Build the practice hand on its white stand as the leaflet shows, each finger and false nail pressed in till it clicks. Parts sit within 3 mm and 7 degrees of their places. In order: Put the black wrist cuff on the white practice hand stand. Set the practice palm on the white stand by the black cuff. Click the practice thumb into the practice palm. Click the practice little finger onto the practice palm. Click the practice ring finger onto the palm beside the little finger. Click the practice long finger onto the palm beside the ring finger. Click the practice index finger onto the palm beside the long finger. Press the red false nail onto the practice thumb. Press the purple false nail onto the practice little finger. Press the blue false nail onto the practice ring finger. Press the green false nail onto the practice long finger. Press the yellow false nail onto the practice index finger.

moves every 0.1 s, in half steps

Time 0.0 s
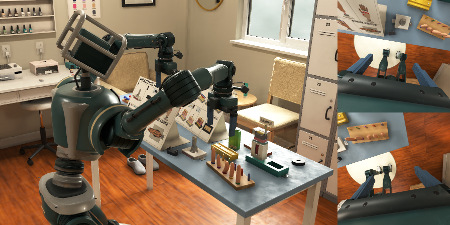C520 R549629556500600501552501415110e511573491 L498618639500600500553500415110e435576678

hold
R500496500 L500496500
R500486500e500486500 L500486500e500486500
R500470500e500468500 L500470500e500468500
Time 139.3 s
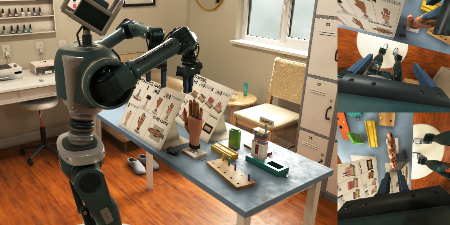C520 R525627664500600502431502428020e514557591 L487615655500600500559500419110e451564721

R548488449498440502500e521502454
R546502446500438502500
R546502446500438500500
R546502446498438500500
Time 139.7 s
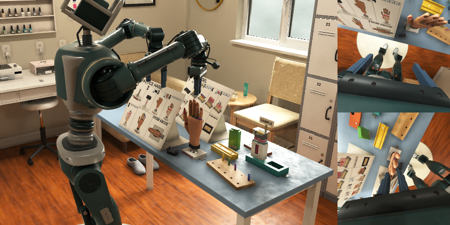C520 R534626654499600501465501406020e519558580 L487615655500600500559500419110e451564721

R548502447498438500500
R548500447500438502500e515512455
R548502445500436502500e512510457
R548512445498436500500
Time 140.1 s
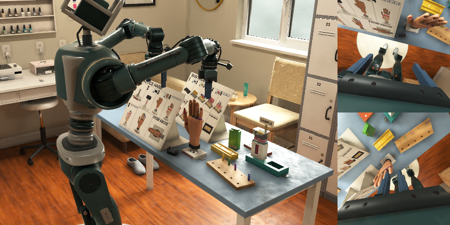C520 R546627640499600500517500401020e523561570 L487615655500600500559500419110e451564721

R546524446498438500500
R548542447500438500500
R548558447500438500500
R548568447500438500500e511538467
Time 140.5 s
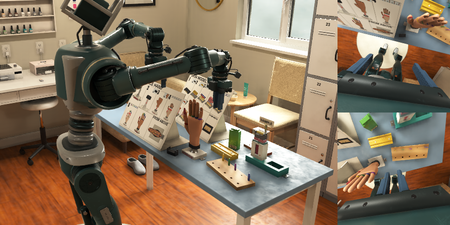C520 R556637629500600499559500420020e526569562 L487615655500600500559500419110e451564721

R548570449500436500500e509538471
R548568447500436498500e509538473
R548568447500438498500
R548568447500438500500
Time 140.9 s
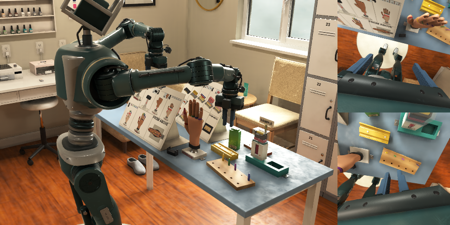C520 R567652617501600499589499455020e528577556 L487615655500600500559500419110e451564721

R546570448500438500500
R539570456500438500500
R530572467500436498500e502538496
R518574482500438498500
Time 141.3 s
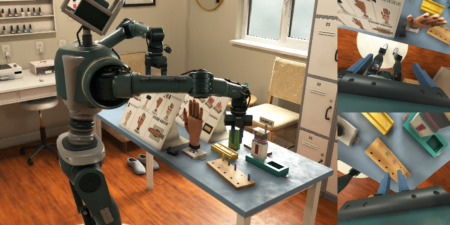C520 R575668608502600499600498501020e529587553 L487615655500600500559500419110e451564721

R507574495500440498500
R500570500502446500500
R500560502502456500500
R502550500500470500500
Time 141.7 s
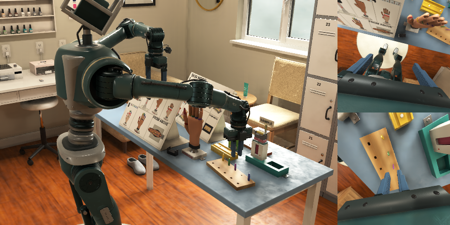C520 R575682608502600500593498537020e528596555 L487616655500600500559500419110e451564721

R500540500500480500500
R500524500500490498500
hold
R498500500500500500500
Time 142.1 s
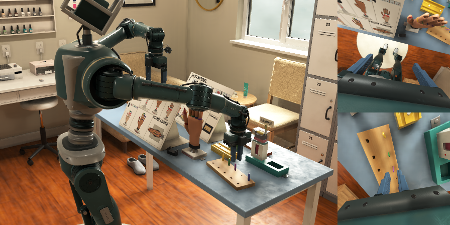C520 R575686608502600500591498542020e528600556 L487615655500600500559500419110e451564721

hold
R500500502
R500508502
R498516504500498502500
R500524502
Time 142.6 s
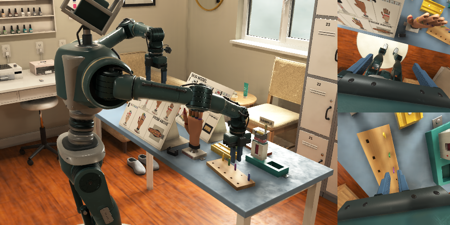C520 R575688608502600500590498543020e528601557 L487615655500600500559500419110e451564721

R502526502e499514514
R500522500e499506510
R500514500
hold
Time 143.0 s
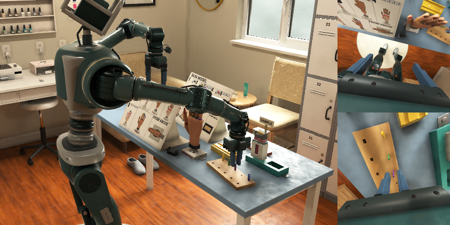C520 R575692609501600500590499543020e528603560 L487615655500600500559500419110e451564721

hold
R500500500
R500500500500500500480
hold
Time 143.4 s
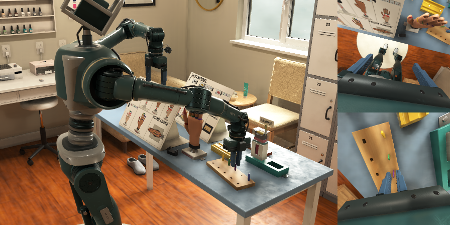C520 R575693609501600500590499543010e528603560 L487615655500600500559500419110e451564721

hold
hold
hold
hold
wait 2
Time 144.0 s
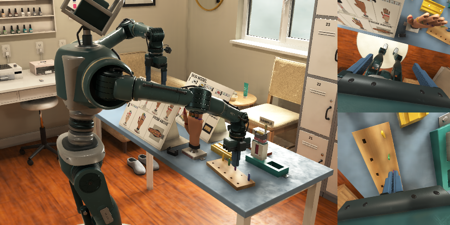C520 R575693609501600500590499543002e528603560 L487615655500600500559500419110e451564721

R500480500498502500500
R500456500498506500500
R500432500500520500500
R500420500500536500500
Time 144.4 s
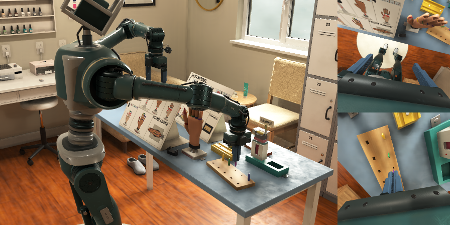C520 R575684609502600500593499537002e528598557 L487616655500600500559500419110e451564721

R500420500500550500500e504448484
R498430500500558500500
R498434500498562500500
R500434500498562502500
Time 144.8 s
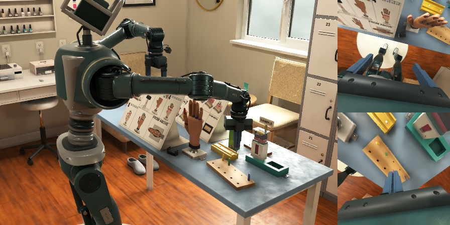C520 R575668609502600499600498496002e529588554 L487616655500600500559500419110e451564721

R500434500500562502500
R496436504500562500500
R487438513500562500500e496458500
R476444522500562500500
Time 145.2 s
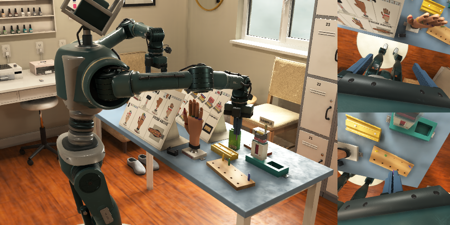C520 R573654610501600499588499452002e528581552 L487615654500600500559500419110e451564721

R467448531500560500500
R462452534500560502500
R462452536500562502500
R462452538500562500500e492464515
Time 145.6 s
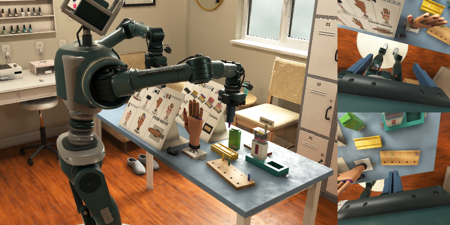C520 R566643617499600499557500418002e527574554 L487616655500600500559500419110e451564721

R460450538500562500500e492460519
R460452536500562500500
R460452536500562500500
R462452538500562500500
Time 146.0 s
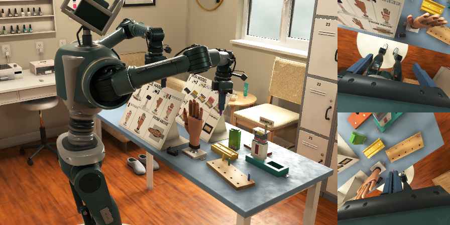C520 R558634624499600500520500402002e525566557 L487615655500600500559500419110e451564721

R462450538500562500500e488464523
R460452538500562500500e484460522
R460452538502562500500e484462522
R462456536502562500500e484466522
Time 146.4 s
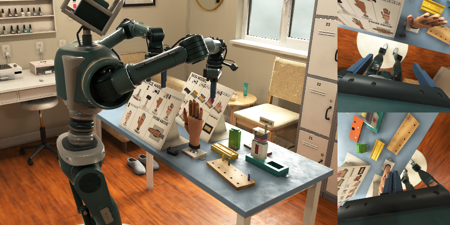C520 R548622633499600501469501405002e522558562 L487616655500600500559500419110e451564721

R462468536500562500500
R462482538500562500500
R462504536500560498500
R466528533500556498500
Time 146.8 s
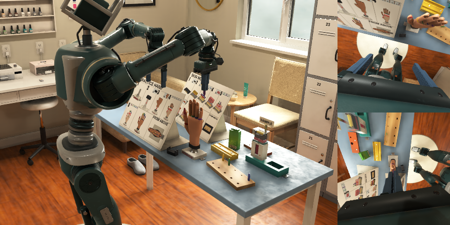C520 R541617640500600502434501425002e519553568 L487616655500600500559500419110e451564721

R478556520502536500500e500506522
R491572507502514500500
R500564502500504500500
R500544500
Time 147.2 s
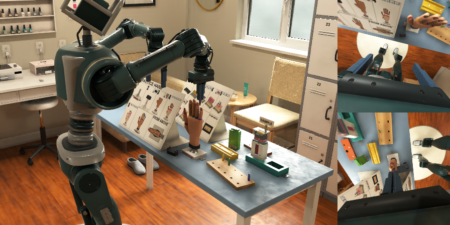C520 R537631644500600502419501442002e520556572 L487615655500600500559500419110e451564721

R500522500
hold
hold
R506504501
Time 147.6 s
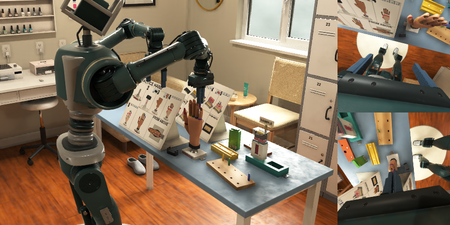C520 R537634644500600502419501442002e521558572 L487615655500600500559500419110e451564721

R510508503
R508510503
R502508500
R500506500
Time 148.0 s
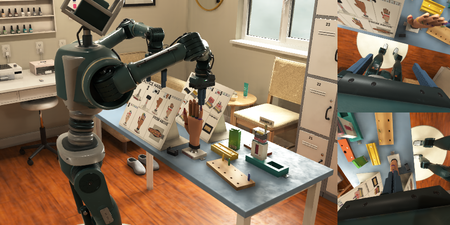C520 R538636644500600502419501442002e521559573 L487615655500600500559500419110e451564721

R500508500
R500508500
R500508500
R500506500
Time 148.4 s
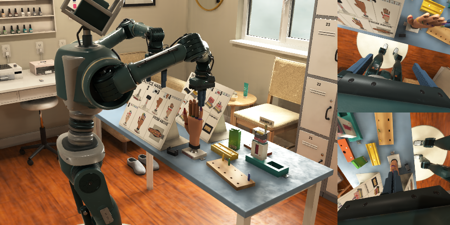C520 R538637644500600502419501442002e521560573 L487615655500600500559500419110e451564721

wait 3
R500506500
R500514500
R500518500
R498524500
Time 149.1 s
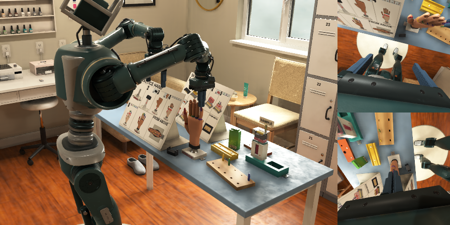C520 R538638644501600502419502442002e522560573 L487615654500600500559500419110e451564721

R498524500
R498524500
hold
hold
R498514500
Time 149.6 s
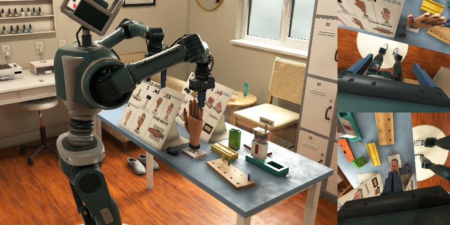C520 R538638644501600502419502442002e522560573 L487615654500600500559500419110e451564721

R498506500
R500500500
R500494500
R500492498
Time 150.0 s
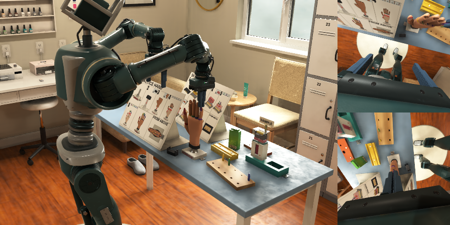C520 R538638644500600502419501442002e522560573 L487616655500600500559500419110e451564721

R500490500e496488502
R500492500
hold
hold
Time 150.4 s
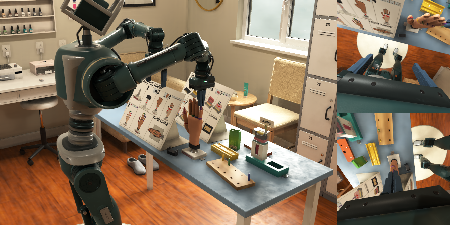C520 R538637645500600502419501442002e521559573 L488615655500600500559500419110e451564721

hold
R500504498
R500508498500500500514
R500506498
R500502500
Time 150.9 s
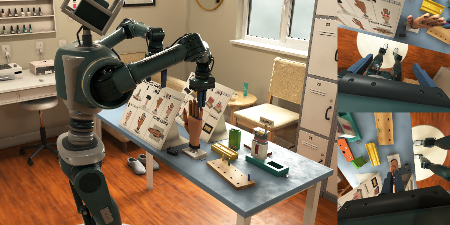C520 R538638644500600502419501442007e521560573 L487615655500600500559500419110e451564721

hold
R500498500
R500480500
R502458498500496500500
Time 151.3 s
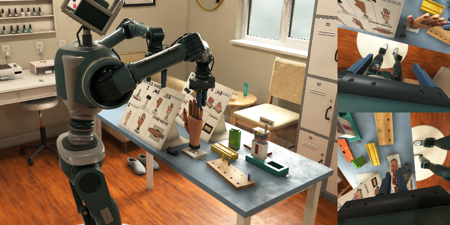C520 R538637644500600502419501442016e521559573 L488616655500600500559500419110e451564721

R512446485500482500500
R523448470500464500500
R535472457500450502500
R539500450500442502500e510512461
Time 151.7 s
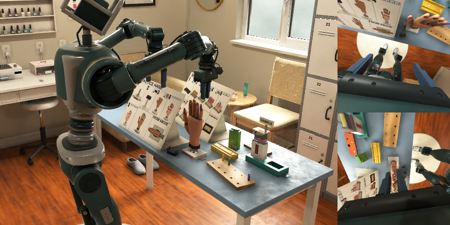C520 R543627639500600502435501424016e522558566 L487615655500600500559500419110e451564721

R542522448500438502500
R542532448500436500500
R542538448498436500500
R542540448498438500500
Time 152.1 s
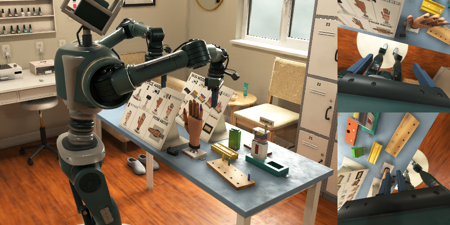C520 R552633627499600501476501403016e524564558 L487615655500600500559500419110e451564721

R541540450500438500500e507528469
R542540448500438500500e505526470
R542538448500438500500e505526472
R542540448500436500504
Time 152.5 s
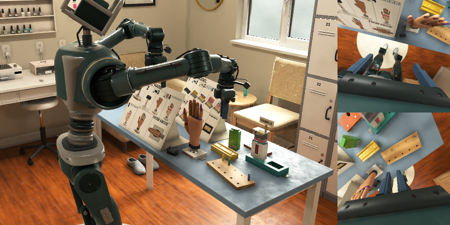C520 R561642616499600500522500403016e526570551 L487615655500600500559500419110e451564721

R542540448500436500500
R541540450500438500500
R541538450500438500500
R542538448500436500500e502524484
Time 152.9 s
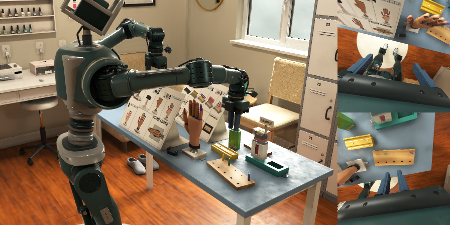C520 R570650605499600499564500423020e527577546 L487615655500600500559500419110e451564721

R542538448500436500500
R542540448500438498500
R542540448500438498500
R541540452500436500500
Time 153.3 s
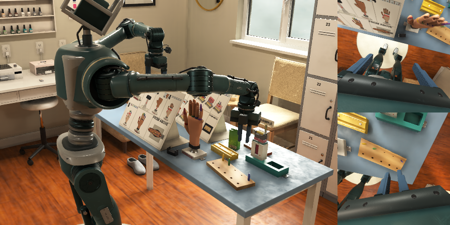C520 R580659593500600499592499461020e527583543 L487616655500600500559500419110e451564721

R534546461500436500500
R525554472500438498500e500530502
R514562485500438498500e501532508
R504568496500440500500e501534514
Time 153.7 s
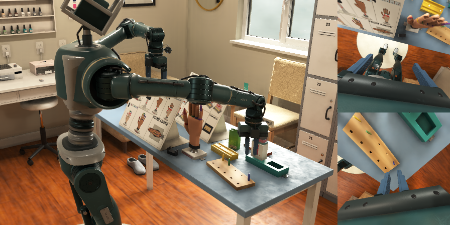C520 R585670587501600499600499506020e527591544 L487615655500600500559500419110e451564721

R500566500500448500500
R500558500502456498500
R500548500502468498500
R500540500500480500500
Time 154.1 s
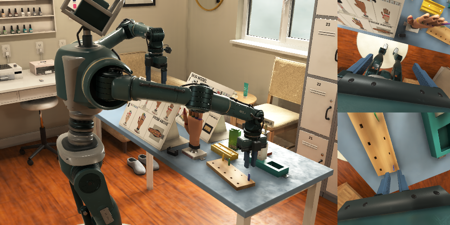C520 R585683587502600500592498539020e527598547 L487615655500600500559500419110e451564721

R502522502500490500500
R500508502
R500500500
hold
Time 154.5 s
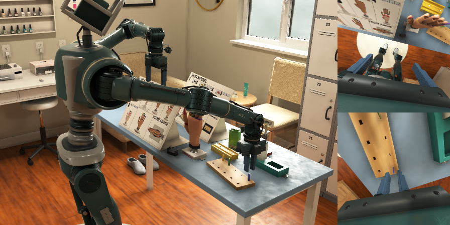C520 R585686587502600500590498543020e527600548 L487615655500600500559500419110e451564721

R500500498
R500508498
R500516496498500500500
R500524498
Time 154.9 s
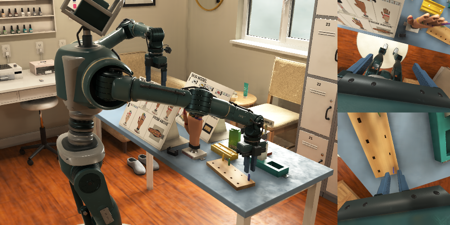C520 R585688587502600500590498543020e527601548 L487615655500600500559500419110e451564721

R500526500
R500522500
R500514500
hold
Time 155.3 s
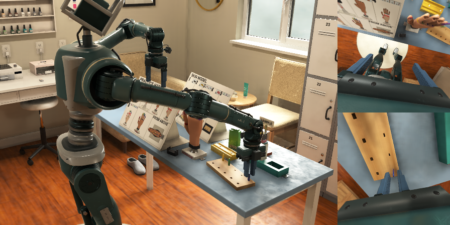C520 R585692586502600499590499543020e527604550 L487615655500600500559500419110e451564721

hold
R500500500500500500480
hold
R500500500
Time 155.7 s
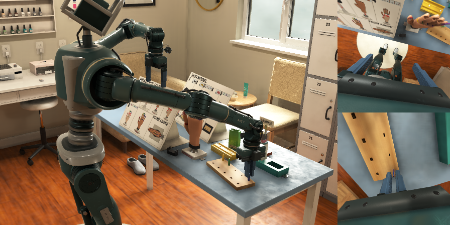C520 R585693586502600499590499543007e527605550 L487615655500600500559500419110e451564721

hold
hold
hold
R500478500
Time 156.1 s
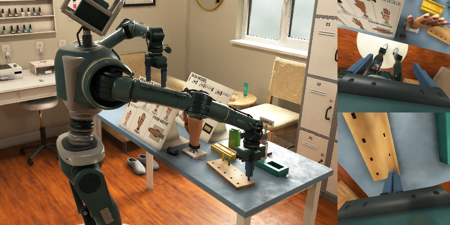C520 R585692586502600499590499543002e527605550 L487616655500600500559500419110e451564721

R500452500500506500500e502464482
R500422500500522500500e502444476
R498406500500540500500
R500404500500554500500
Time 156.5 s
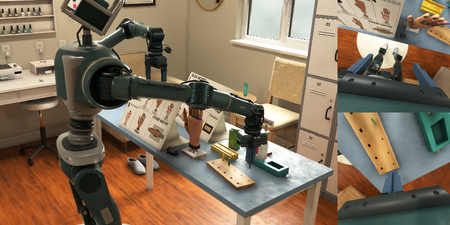C520 R585675587502600499597498523002e528594545 L487616655500600500559500419110e451564721

R500408500500560502500
R498410502500564502500
R493414505498566500500e497448494
R480426522498564500500
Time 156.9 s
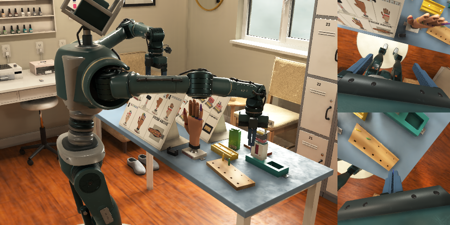C520 R584656587502600498597498475002e527584542 L487616655500600500559500419110e451564721

R468436541500564502500
R456448554500564502500
R449452561500566500500
R447454563500566500500e496462518
